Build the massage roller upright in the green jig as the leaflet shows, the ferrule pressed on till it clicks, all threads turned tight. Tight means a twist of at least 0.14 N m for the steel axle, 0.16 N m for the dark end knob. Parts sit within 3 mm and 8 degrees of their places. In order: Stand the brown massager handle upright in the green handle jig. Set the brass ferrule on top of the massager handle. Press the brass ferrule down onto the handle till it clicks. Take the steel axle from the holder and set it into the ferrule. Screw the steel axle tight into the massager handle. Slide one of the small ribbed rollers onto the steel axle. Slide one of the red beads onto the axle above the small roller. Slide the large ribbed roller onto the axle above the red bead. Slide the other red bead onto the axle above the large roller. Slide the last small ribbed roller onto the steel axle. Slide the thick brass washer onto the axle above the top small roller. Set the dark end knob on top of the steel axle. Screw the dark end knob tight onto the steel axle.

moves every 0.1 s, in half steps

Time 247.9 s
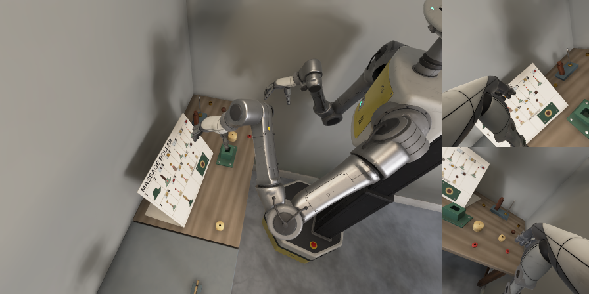C553 R585690474500600500409500541104t509490633i525612635m507613635r489613631e663705466 L502660380500600500591500459104t509510633i525388635m507387635r489387631e558662306

R504498501 L504498501
B501503500
B503510500
B505520500
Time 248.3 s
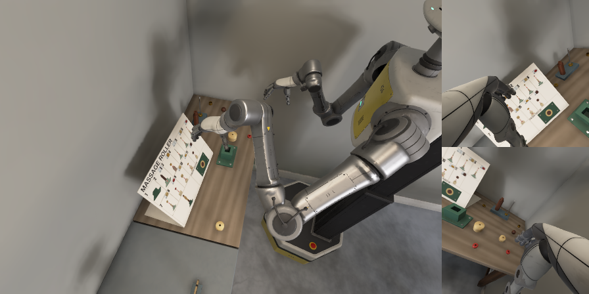C553 R585689473500600500409500541104t509490633i525612635m507613635r489613631e662705464 L501660379500600500591500459104t509510633i525388635m507387635r489387631e556662305

R497500495 L497500495 B508530501
B511540501
B513548501
B515555501
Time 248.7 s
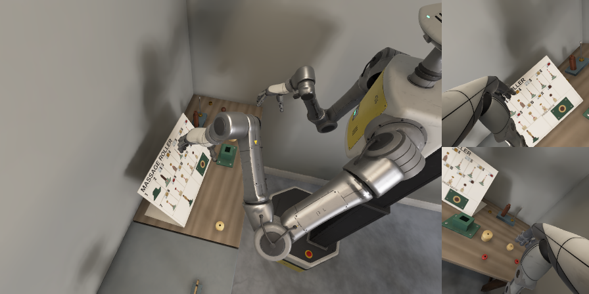C553 R572690457501600500409500541104t509490633i525612635m507613635r489613631e651705452 L488660364500600500591500459104t509510633i525388635m507387635r489387631e546662292

B516560501
B517564501
B518567501
B518568501
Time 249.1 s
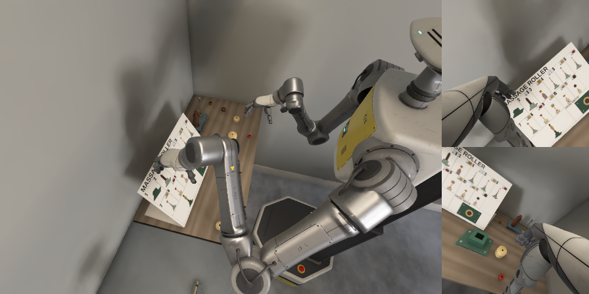C553 R556690438500600500409500541104t509490633i525612635m507613635r489613631e634705431 L473660344500600500591500459104t509510633i525388635m507387635r489387631e529662271

B518566501
B517563501
B516559501
B514553501
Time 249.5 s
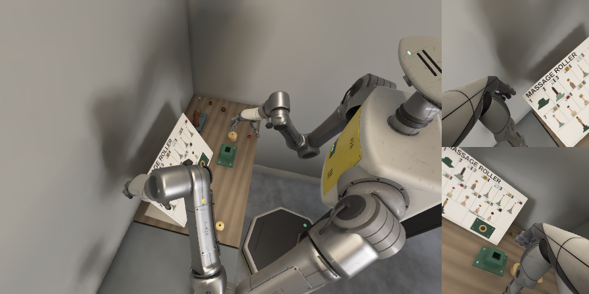C553 R536690414501600500409500541104t509490633i525612635m507613635r489613631e616705409 L453661319500600500591500460104t509510633i525388635m507387635r489387631e512662249

R505498503 B512546501
B510537501
B507528500
B505518500
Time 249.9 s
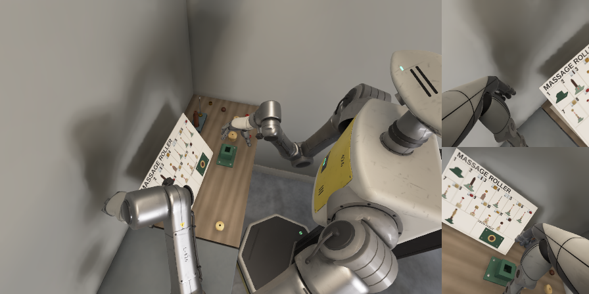C553 R527689403501600500409500540104t509490633i525612635m507613635r489613631e606705396 L444661308500600500592500460104t509510633i525388635m507387635r489387631e501662236

hold
hold
hold
hold
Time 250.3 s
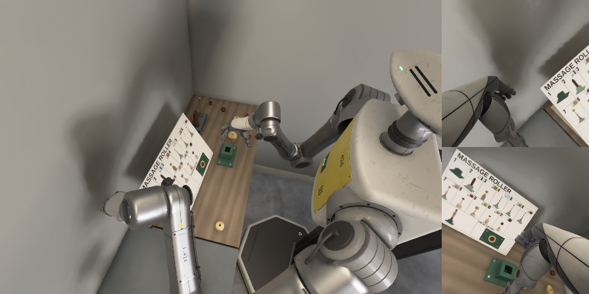C553 R527690402500600500409500540104t509490633i525612635m507613635r489613631e604705394 L444660308500600500591500460104t509510633i525388635m507387635r489387631e500662234

hold
hold
hold
hold
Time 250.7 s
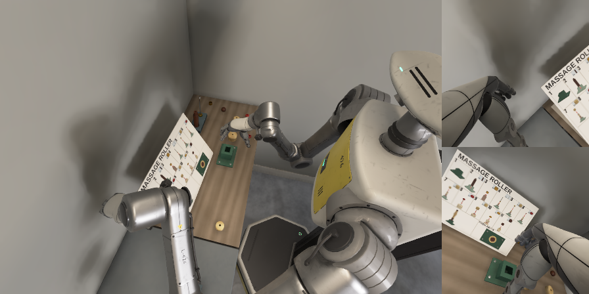C553 R526690401501600500408500540104t509490633i525612635m507613635r489613631e604705394 L443661307500600500592500460104t509510633i525388635m507387635r489387631e500662234

hold
hold
Rr500491501
Rr499460495
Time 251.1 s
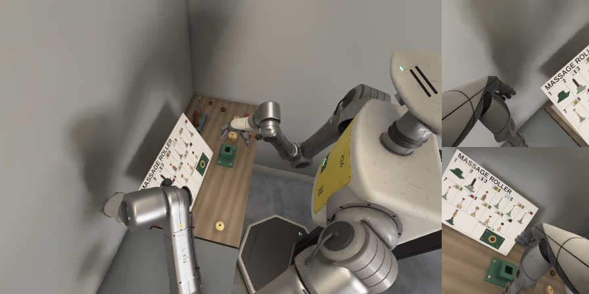C553 R526690402501600500409500540104t509490633i525612635m507613635r489606632e604705394 L444660307500600500592500460104t509510633i525388635m507387635r489387631e500662234

Ri501500500r500434467
Rr500446446
Rr502476453
Rr501497474
